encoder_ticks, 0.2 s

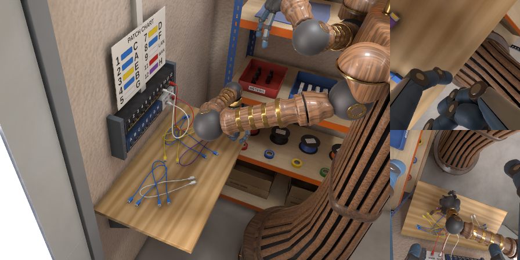R joints -73 104 57 136 -132 -113 -138, 356 -166 592, -19 15 -97, 43 90 5, 195, tips 0 -110 179, 109 0 179, 0 109 179, -109 0 179. L joints 18 70 -112 105 -105 73 -10, 445 -74 71, -19 -3 -98, -20 -98 6, 0, tips 0 -21 146, 20 0 179, 0 24 104, -20 0 178. Torso joints 480. Base. Camera 266 1226 1254, 22 -72 -66, -94 -34 5
1221,3228,2698,3598,546,764,478,195,0,-110,179,109,0,179,0,109,179,-109,0,179,2249,2845,776,3242,857,2884,1932,0,0,-21,146,20,0,179,0,24,104,-20,0,178,480,0,0,2048

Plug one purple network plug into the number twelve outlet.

1221,3228,2697,3597,546,764,478,195,0,-110,179,109,0,179,0,109,179,-109,0,179,2212,2853,785,3238,822,2905,1943,0,0,-26,140,20,0,179,0,25,110,-21,0,179,479,0,0,2048
